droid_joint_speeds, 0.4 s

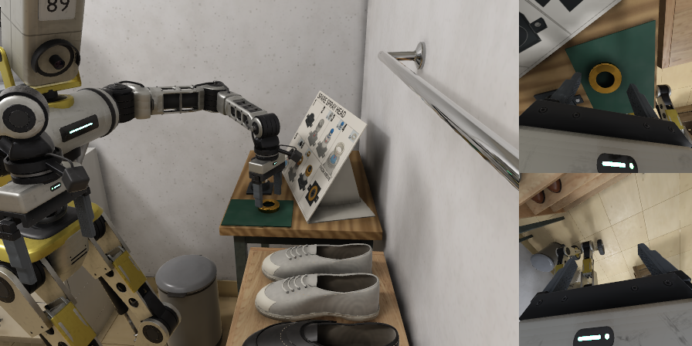R joints 146 74 -125 120 -69 100 -137, 332 -326 1050, 0 0 -100, 0 -100 0, 110. L joints 81 53 -89 96 -96 85 25, 466 271 862, 0 0 -100, -30 -95 0, 83. Torso joints 374. Base. Camera 783 -708 1378, -30 87 -39, 95 31 -4

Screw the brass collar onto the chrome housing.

[0.00, 0.00, 0.00, 0.00, 0.00, 0.00, 0.00, 0.00, -0.09, 0.00, -0.02, -0.02, -0.06, -0.11, -0.01, 0.24, 0.000, 0.000, 0.000, 0.000]
